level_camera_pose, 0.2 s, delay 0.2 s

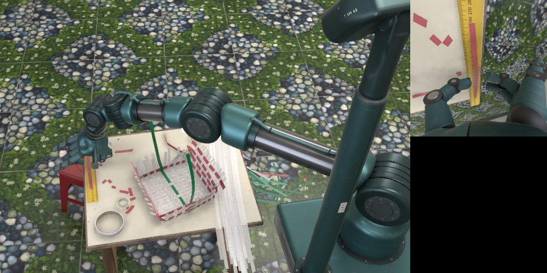R -345 1303 1116, -28 96 8, -94 -26 -22, 26, tips 0 -23 128, 35 98 133, 12 21 131, -12 21 131, -35 103 129. Camera 1339, 1 73 69, 100 -2 0
R414826529472596508406474478026t500500500i500500500m500500500r500500500l500500500

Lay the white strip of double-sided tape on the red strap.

R415818533472596508406474478039t500492501i500505495m500507500r500508500
